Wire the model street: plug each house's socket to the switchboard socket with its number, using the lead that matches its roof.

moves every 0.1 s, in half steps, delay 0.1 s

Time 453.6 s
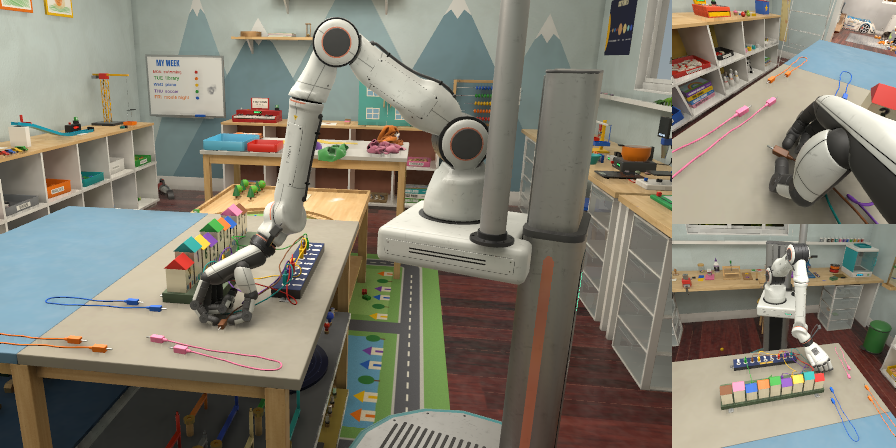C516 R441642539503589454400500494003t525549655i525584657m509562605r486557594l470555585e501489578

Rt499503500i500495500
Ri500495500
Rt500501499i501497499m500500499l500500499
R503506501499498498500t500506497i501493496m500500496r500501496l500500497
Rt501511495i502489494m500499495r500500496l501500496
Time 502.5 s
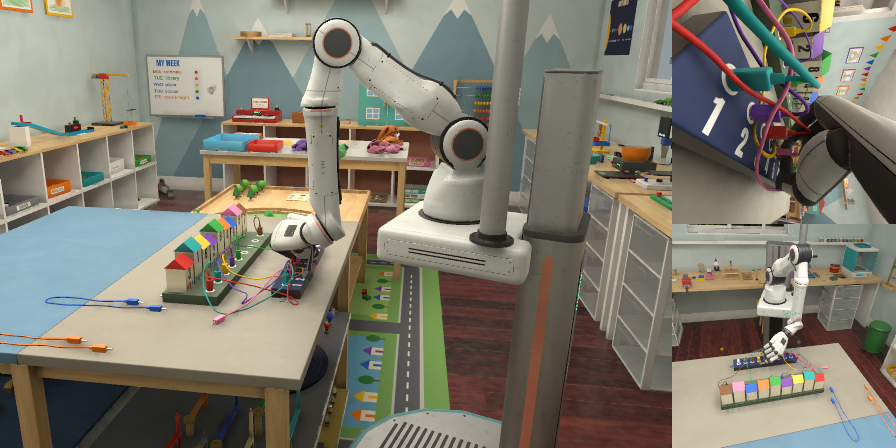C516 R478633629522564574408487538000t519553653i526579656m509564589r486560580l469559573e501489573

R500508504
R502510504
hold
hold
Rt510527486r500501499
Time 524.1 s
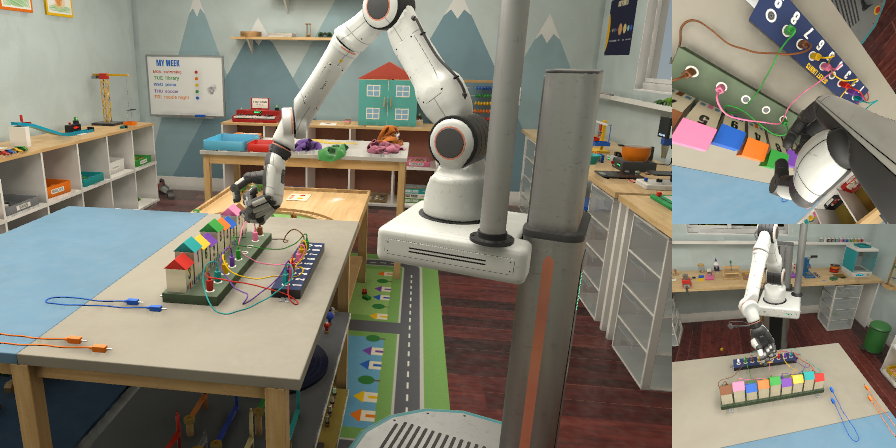C516 R431599638413548493548584475009t524545655i525589657m509561605r486557594l469555585e532467606

R477484449535454500500
R477486449533454501500
R476486445534452502500
R476490445532452503500
R476490445532452503500
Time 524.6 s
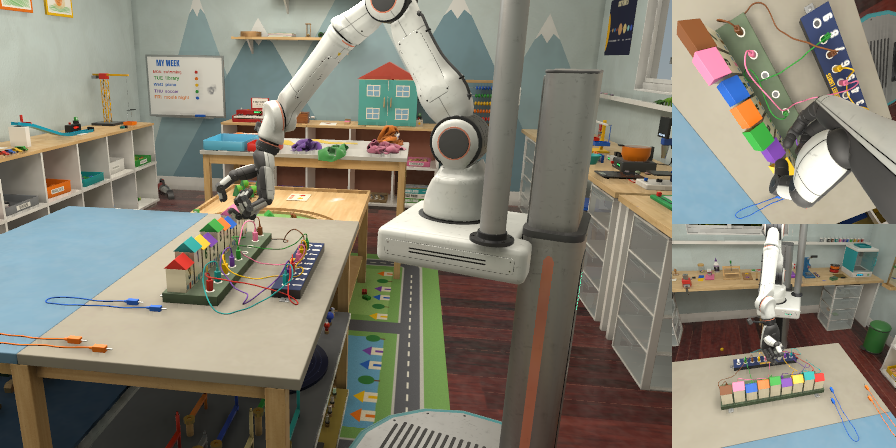C516 R425595620421553469545584530009t524545655i525589657m509561605r486557594l469555585e532464597

R475492443532452503500
R474492442532452503500
R474494442530452504500
R472496442529452507500
R472496442529452507500
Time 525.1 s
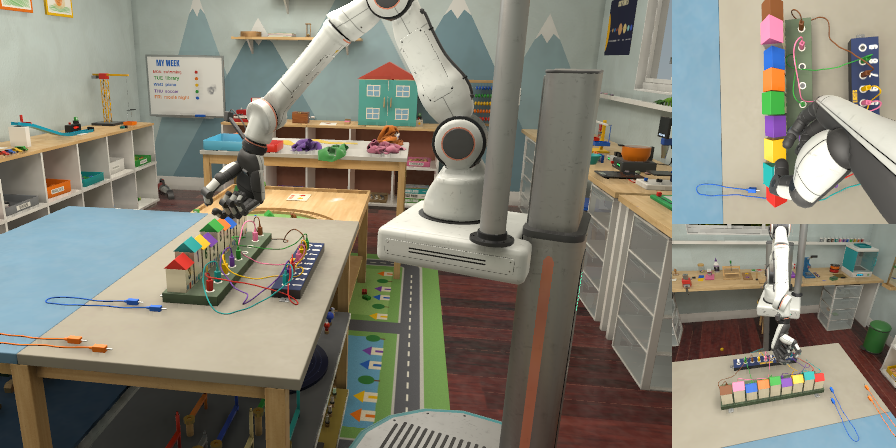C516 R419593604435561454522572566009t524545655i525589657m509561605r486557594l469555585e531463590

R473498440529452507500
R471498441529452507500
R471502439527450508500
R470502437528450509500
R470504437528450509500
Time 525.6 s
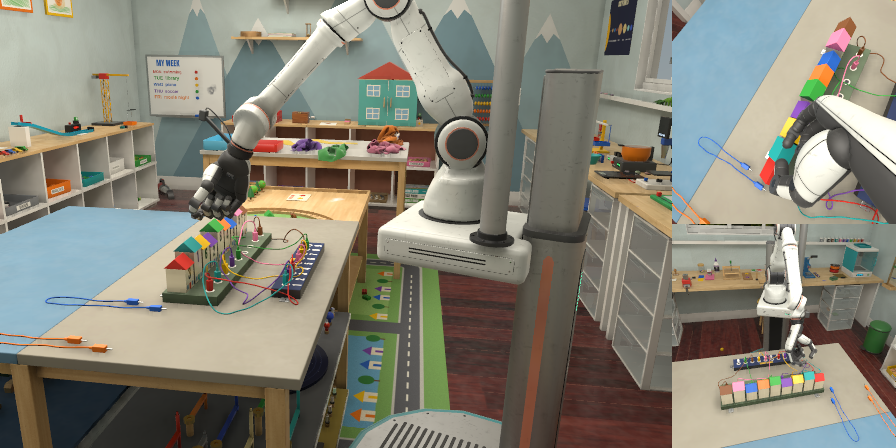C516 R413593587455572447481550584009t524545655i525589657m509561605r486557594l469555585e528464584

R471504439526450510500
R471506439526450510500
R471508439526450510500
R468510438525450511500
R467510440525450513500
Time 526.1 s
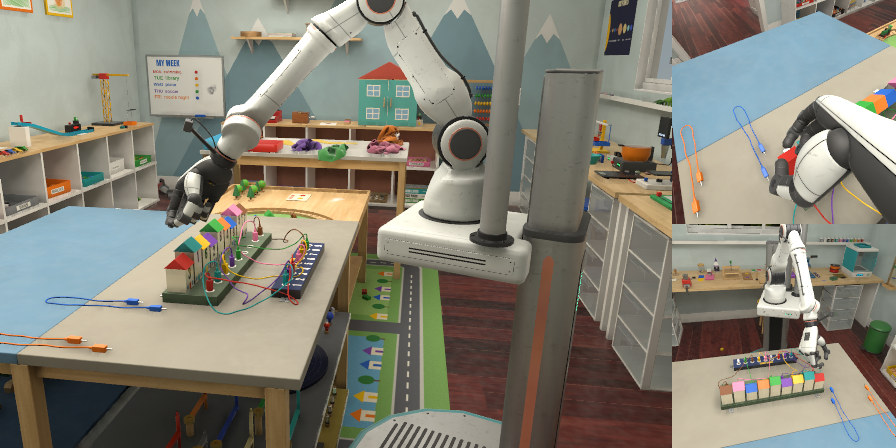C516 R406596568473583450438525575009t524545655i525589657m509561605r486557594l469555585e523467579

R469512439525450513500
R470510441523452512500
R477508462515466509500
R484502483507482506500
R489500494503488503500
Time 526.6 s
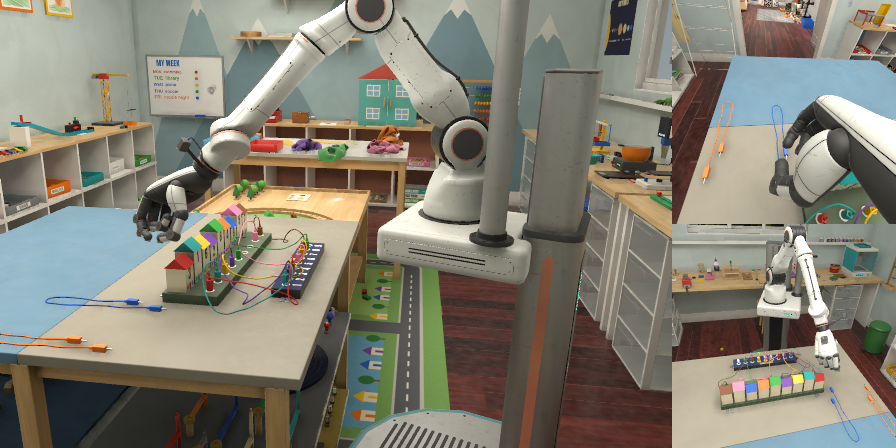C516 R401599555483589458414507550009t524545655i525589657m509561605r486557594l469555585e518471576

R486498493503488503500
R488502492503488503500
R489502490503488503500
R487504486506486504500
R478508470515472509500
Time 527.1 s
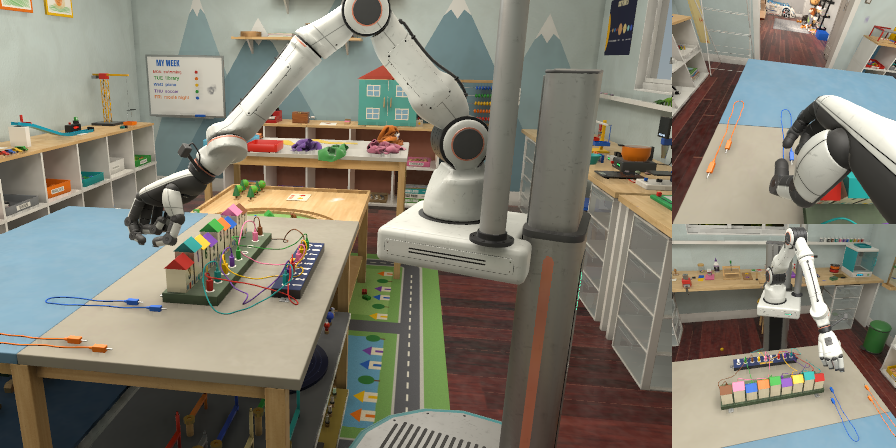C516 R399600551485591461408502540009t524545655i525589657m509561605r486557594l469555585e516473575

R473516453521458513500
R469520444524452514500
R470524443524450515500
R471524445523450516500
R472528447523450516500
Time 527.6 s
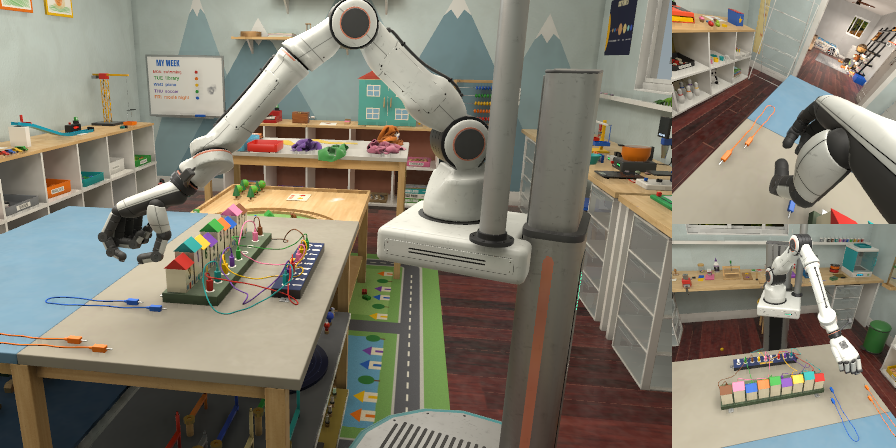C516 R392607536487596476401486495009t524545655i525589657m509561605r486557594l469555585e508481570

R472530447523448516500
R474534450523448516500
R475534454523450516500
R479536457523450518500
R480538461522450519500
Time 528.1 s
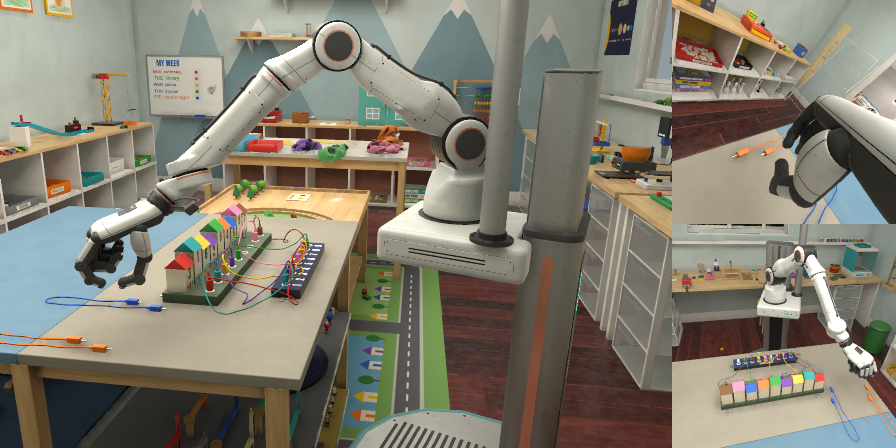C516 R385616523481598492418480446009t524545655i525589657m509561605r486557594l469555585e499493566

R482542464521450517500
R484544470523450516500
R489546474523450518500
R491546480525448517500
R494544485524450515500
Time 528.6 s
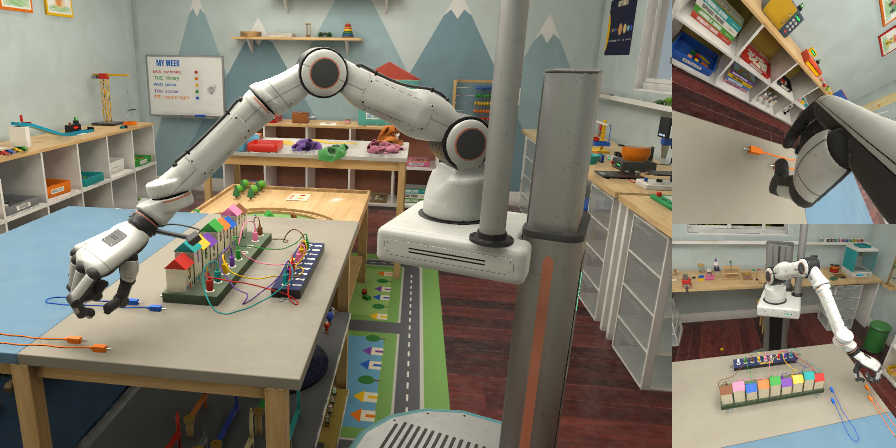C516 R381628515468595502456487411009t524545655i525589657m509561605r486557594l469555585e493507563

R496538491521458513500
R498530496517466510500
R500520500512474508500
R501512502507482506500
R501508502503492503500
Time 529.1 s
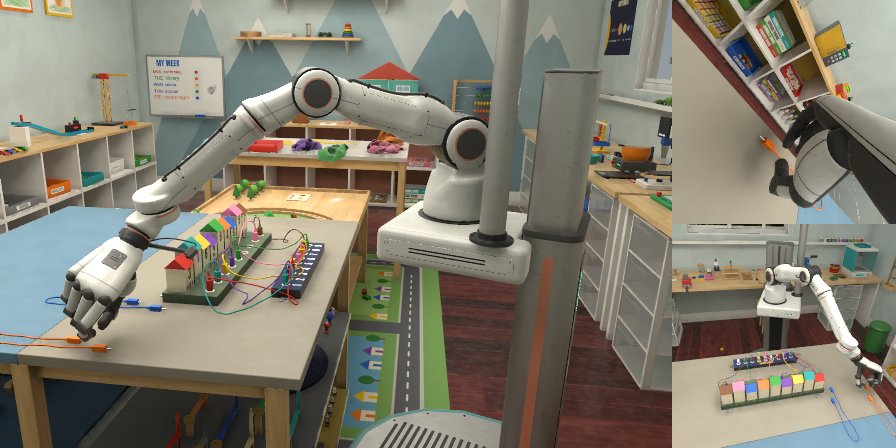C516 R380634514458591506486499401009t524545655i525589657m509561605r486557594l469555585e490515562

R499502503
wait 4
R501500502
hold
hold
R500500500
R500502491t500502499i500498499
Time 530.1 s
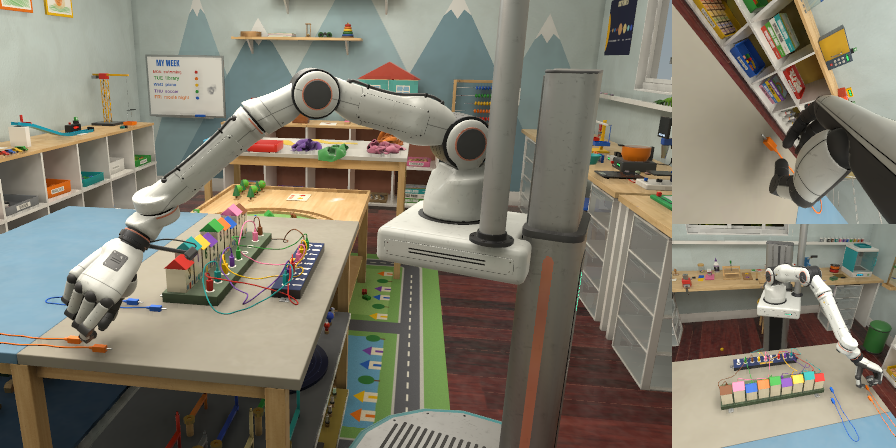C516 R380634514458590506486500401009t524545655i525589657m509561605r486557594l469555585e490515562

R499504483t501506498i501494498m500501497r500501497l501501498
R499512483t500502499i500498499m500501500r499500500l501500500
R499518487500502500500t501506498i501494498m500500497r500501497l501501498
R501522493t500498501i500502501m500500502r500500502l500500501
R501522497l500500501
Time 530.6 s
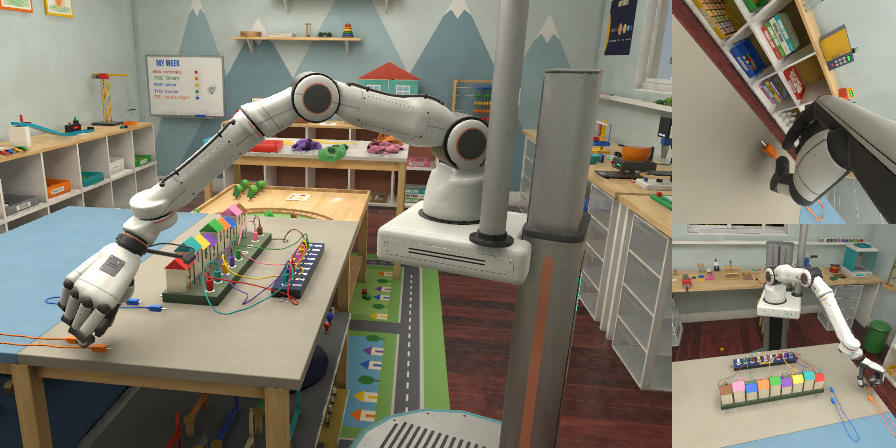C516 R380637510458591506485500401002t525550653i526584655m509562603r486557592l470556583e490518560

R499522503500500500500i499503501
R499520503
R500514504
R499508503
hold
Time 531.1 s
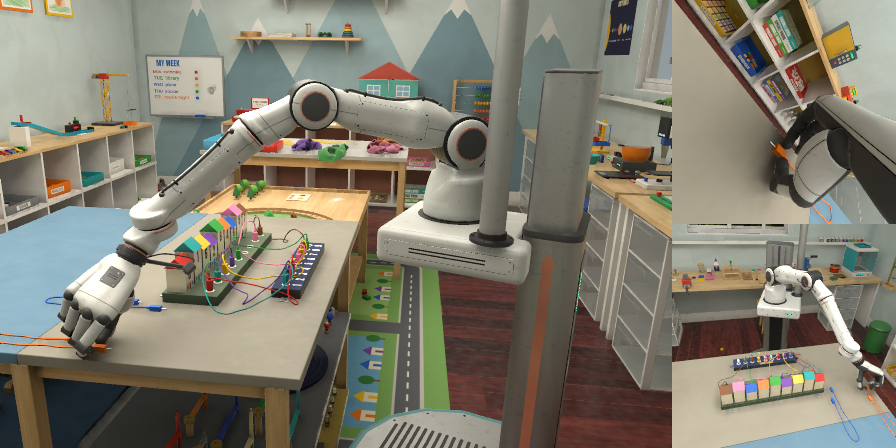C516 R380641509458591506485500401006t525547654i525587656m509562605r486557594l470556585e489521559

Ri500500501
Rt500499500
hold
Rt500503500i500498501
R502504504t500505500i500496500
R502504504500498500500i500496500
R502506504t500504500i501495500
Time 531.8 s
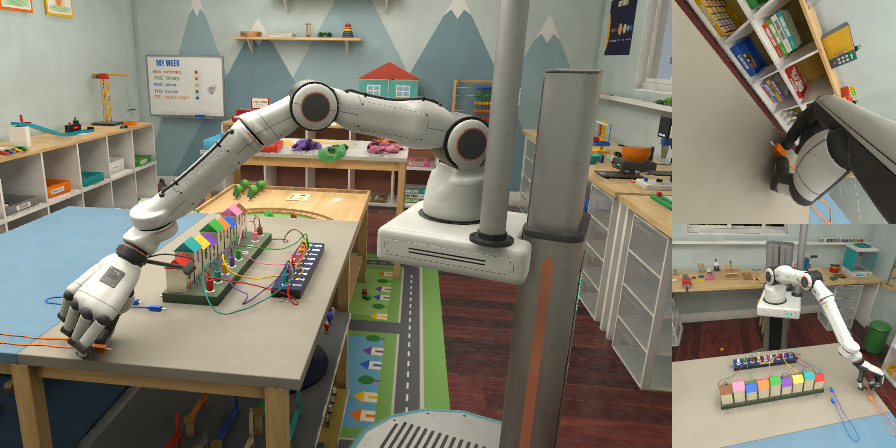C516 R380641509458590506486500401001t525550654i525584656m509562605r486557594l470556585e489521559

R502506504499500498500t500503500i501495500
Rt500500499i500499499
R502506505500500500500t501504497i501496497m500500497r500500497l500500497
Rt501508495i501492495m500500495r500500496l501500496
Rt501509496i501491496r500500496l501501496
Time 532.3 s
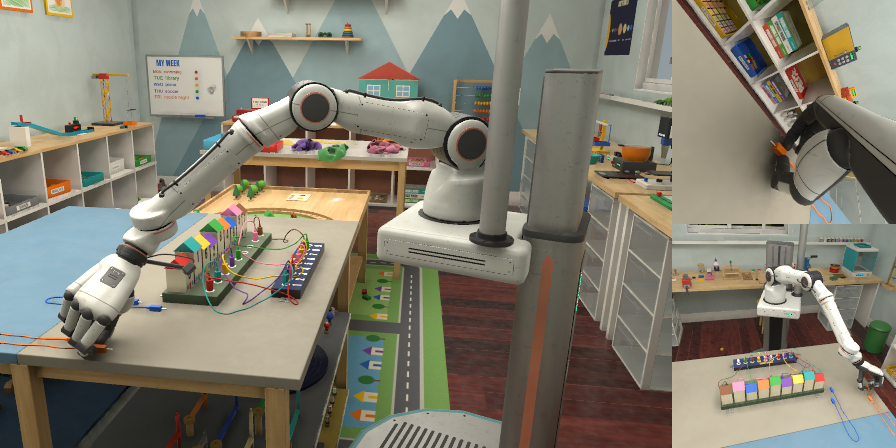C516 R380641510458591506486500401000t525552653i526582655m509562602r486557591l470556582e489521560

Rt501509497i501491497m500500495r500500496l501501496
Rt501505498i501495498m500500496r500500496l501501496
R503500503t501505499i501495499m500500496r500500496
R519488503500498500500t501506498i501494498m500500496r500501496l500501497
R541472504t501505498i501495498m500500496r499501496l500501497
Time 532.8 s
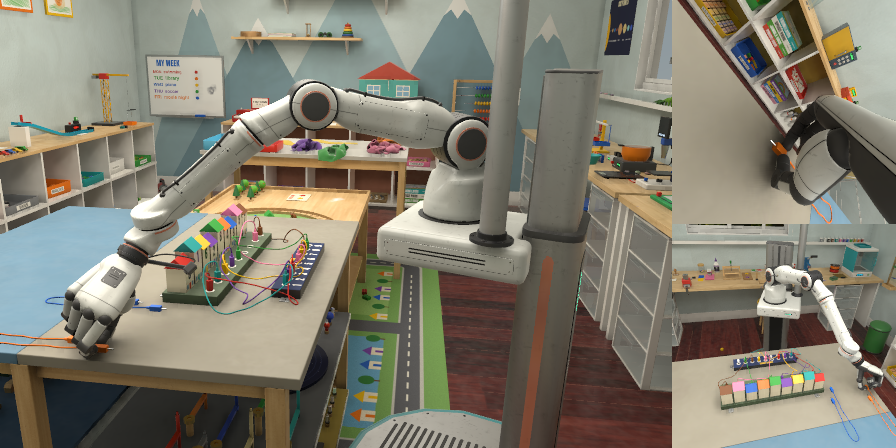C516 R382641510458591506486500401000t525552654i526581656m509562596r486557586l470557577e489518560

R572466505500496500500t500504498i500496498m500500496r499501496l500501497
R600472508t501505498i501495497m500500496r499501496l500501497
R615486508499494498500t501506498i501494497m500501497
R620496508501494497500t501508497i502492496m500501497r500502498l500501498
R620504508501494497500t501509496m500502498
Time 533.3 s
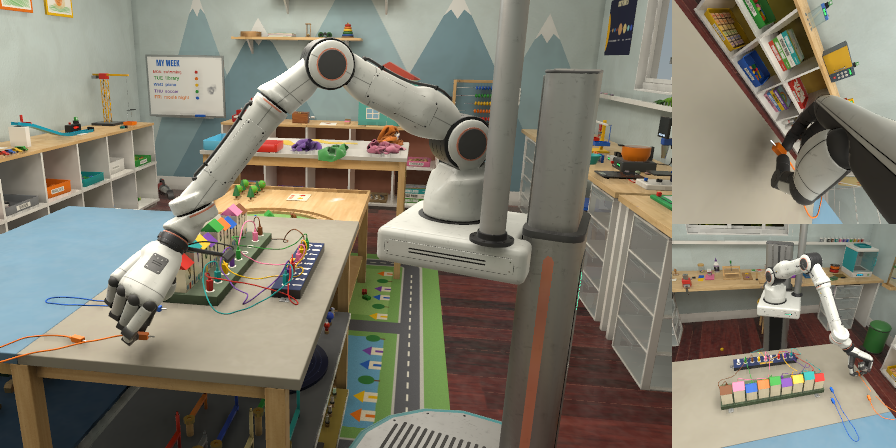C516 R408634511457590504490500400000t525552654i526581656m509563590r486559580l469559573e499496560

R619508506501494497500i502491496r500502499
R605514506501494497500t501510496i501490495
R587518503501494497500
R558522503
R531524501501496497500
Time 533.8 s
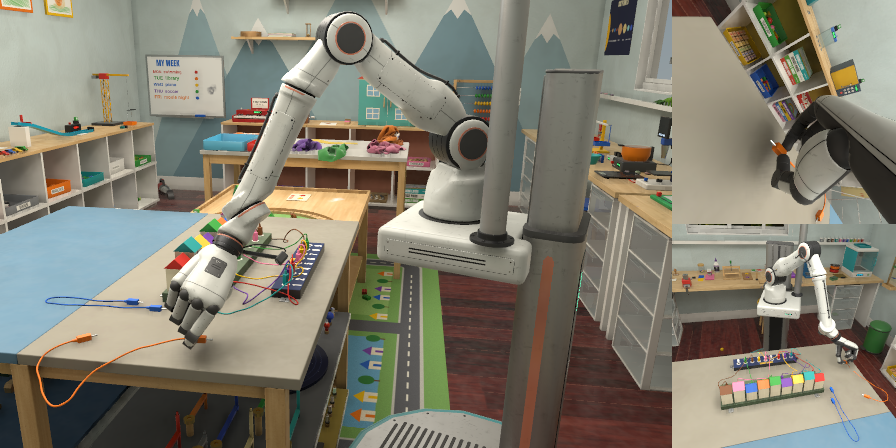C516 R433637511457590502495500400000t525552654i526581656m509564589r486560580l469559572e506487559

R513518501
Rt501506497i501493497r499501499
Rt501503499i501496499
hold
hold
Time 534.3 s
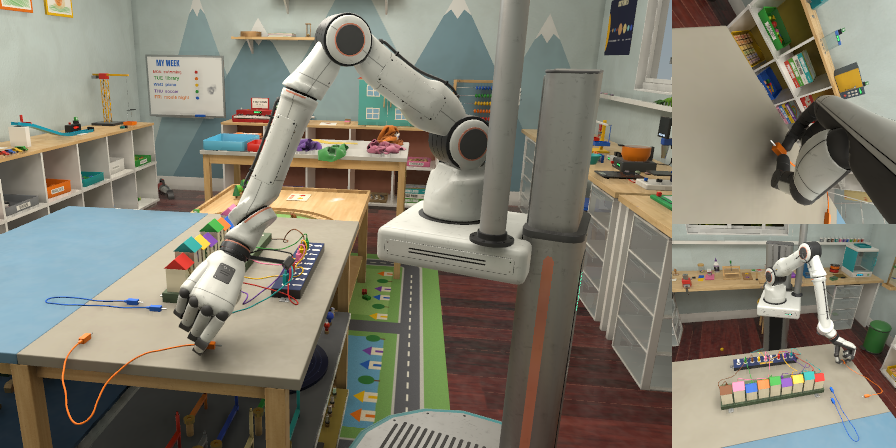C516 R435639511458591502496501400000t525552654i526581657m509564589r485561579l469559572e505488559

R499504503
R499506503
R499508503
R499508503
hold
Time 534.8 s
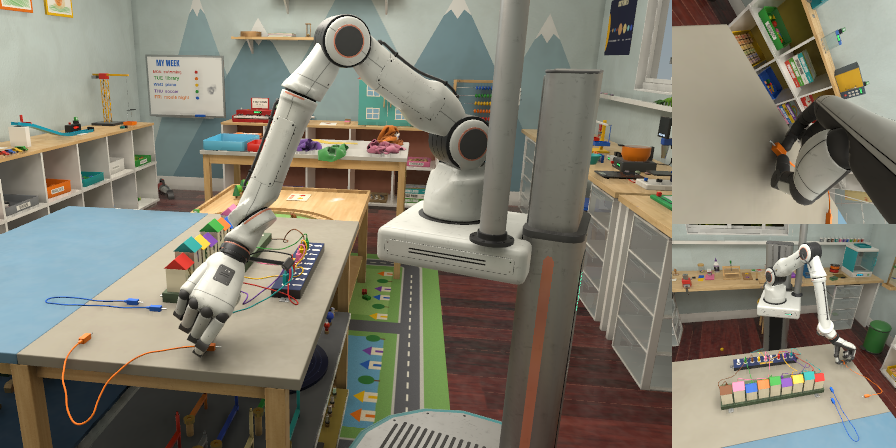C516 R435641511458591502496501400000t525552654i526581657m509564589r485561579l469559572e504489558

R499506503
R499506503
R499500503t501505498i501495497
Rt501506498i501494497
hold
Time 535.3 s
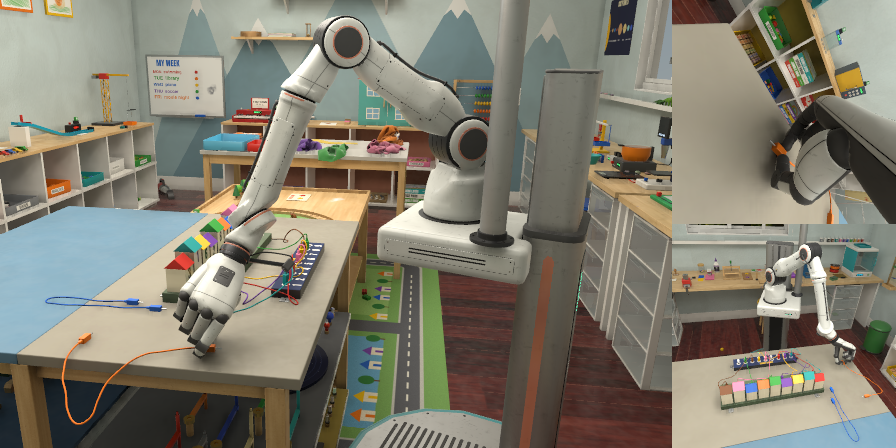C516 R435641511458591502496501400000t525552654i526581656m509564589r485561579l469559572e504489558

hold
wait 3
Rt500503499i500497499
R501502502498498501500t500499500i500500501
Ri500501500
R500500504499500498500t500498500i500502500
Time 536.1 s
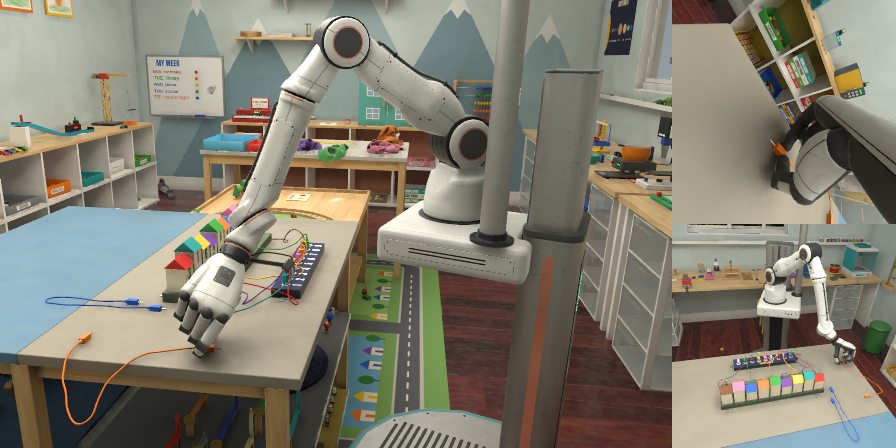C516 R435641511457590501497500400001t525550655i526582657m509564589r485561579l469559572e504489559

R498490505t500498499i500503499
R497478508500502500500t500497500i500503500
R498474514t500494500i499507500m500498507r500499502l500499502
R496476519m500499508r500497509l501497508
R491482519t500496500m500499508r500498507l501498506
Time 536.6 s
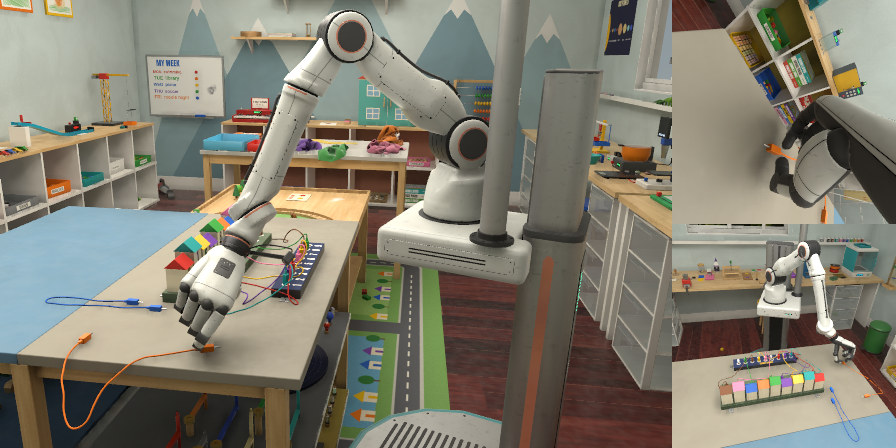C516 R435636514458591502496500400010t525545654i525589657m509562594r485559582l469558575e506485561

R494490516m500500509l501498508
Rm500499508r501498505l501499506
R498500505m500499506
Rm500500503r500498504
Rr500500503
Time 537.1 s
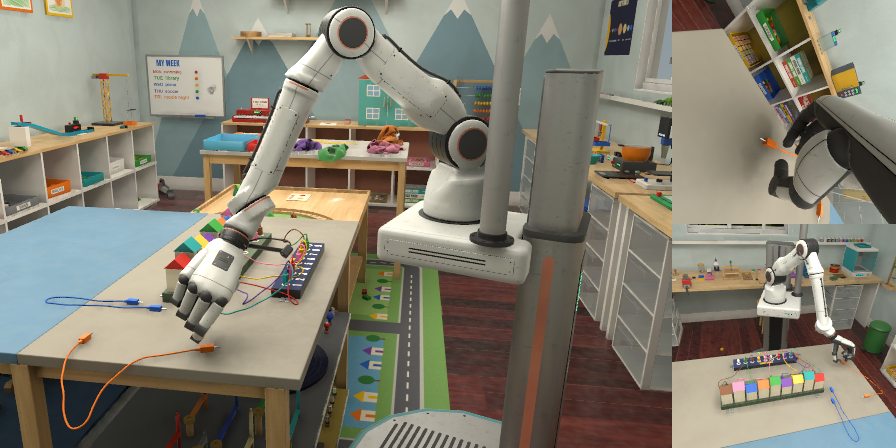C516 R434634515458591502496500400012t525543654i525591657m509561604r486556591l470556584e507484562

R499498503497500499500t500502500i500497500l500500501
R499488503489502496500t500503500i500497499r500501501l501500500
R497478503483502490500t500502501i500498500r500501501
R495474504475500483500t500502500i500497499r500501500
R495478504471500474500t500506497i501493497m500500496r500501497l500500497
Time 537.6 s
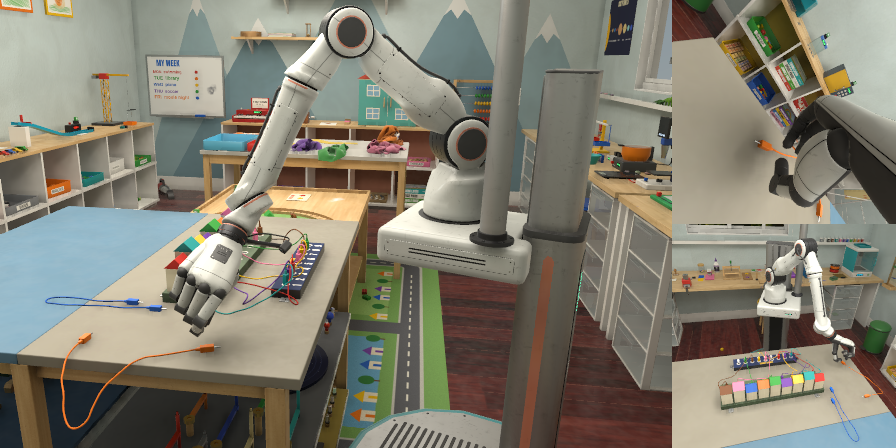C516 R434630515464593491495489401008t525545655i525588656m509562605r486557593l470556584e506484566

R495488504471496469500t499500500i500500501m500500501r500500501l500500501
R493494503475492468500t500498501i500502501l500500501
R493500503481488467500
R493502503485486465500
R494504501491482465500
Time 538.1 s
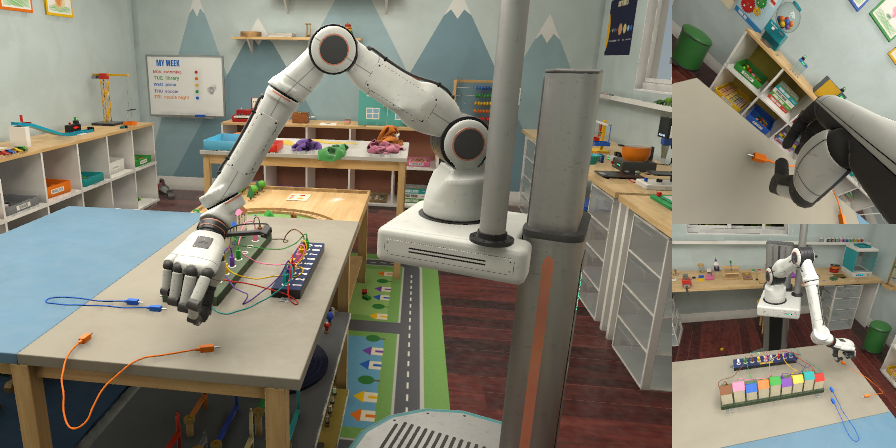C516 R434628514494595470496470405008t525545655i525588657m509562606r486557594l470556585e497495572

R494506501498478466500
R493508499506476469500
R495510498514474472500
R495514498522472475500
R497518497529472476500
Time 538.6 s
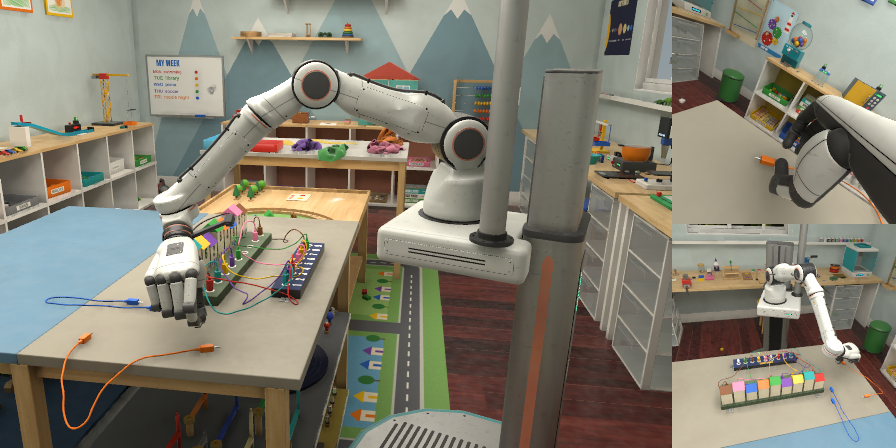C516 R434630514527595481511478403009t525545655i525588657m509562606r486557594l470556585e489515569

R497522497531476482500
R497524497530482489500
R497522499524488494500
R498520501516492497500
R500512500508496499500
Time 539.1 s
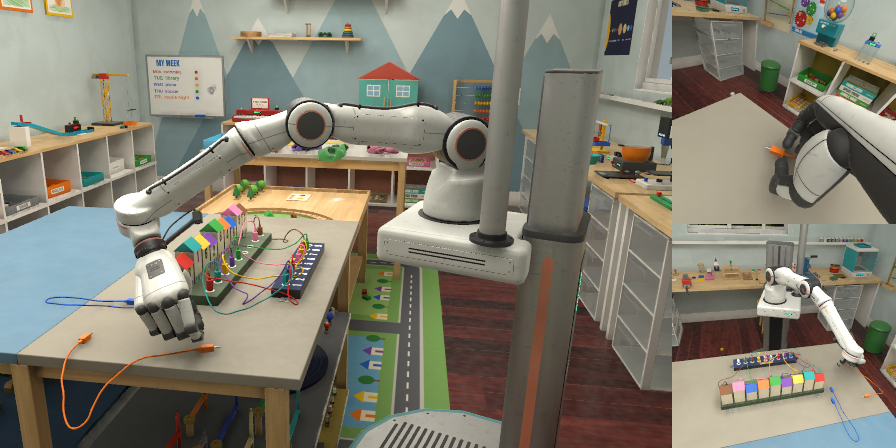C516 R434636515538592509525499403009t525545655i525588657m509562606r486557594l470556585e487532561

hold
R499500503
hold
R501500502t500501500i500499500
R506502495
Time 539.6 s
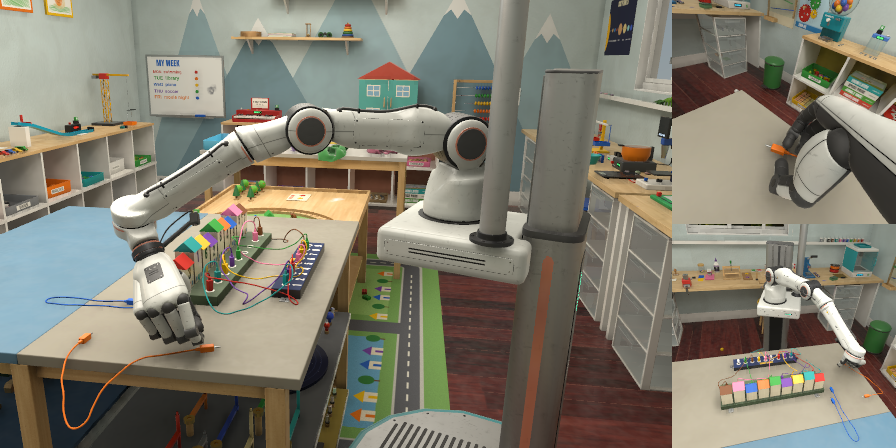C516 R434636514538592510525500403008t525545655i525588657m509562606r486557594l470556585e487533560

R512502488
R513506485498498501500
R511510486
R508516492498498501500
R502520499
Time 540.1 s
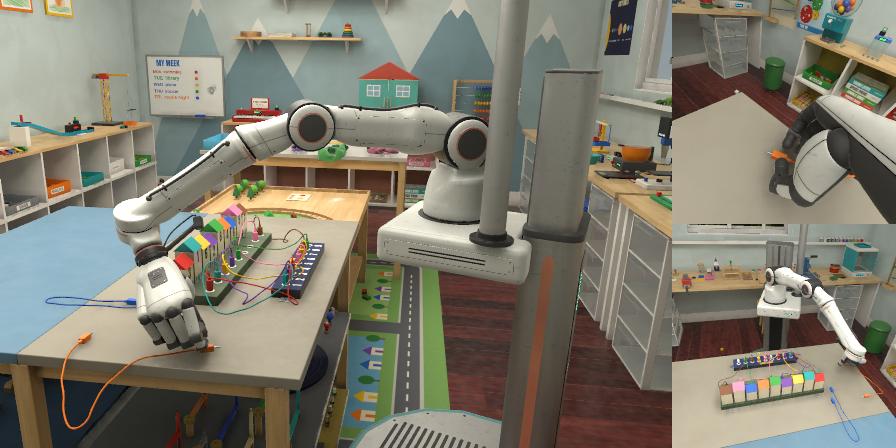C516 R437638511538592510527500404007t525546655i525587657m509562606r486557594l470556585e487532558

R500520504
R500518504500500500500
R499512503
R499508503
hold
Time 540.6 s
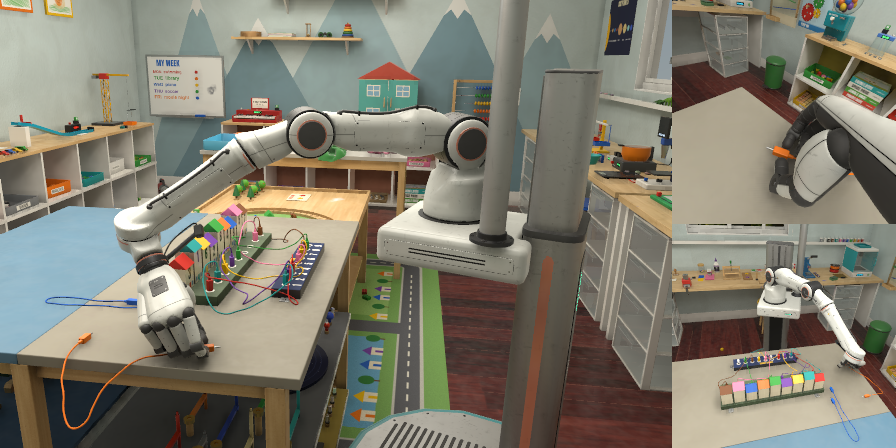C516 R437642511537592510527500404007t525546655i525587657m509562606r486557594l470556585e487535558

hold
hold
R499502503500498500500t499504500i500495500
hold
R501502502i500495500
Rt500503500i501495500
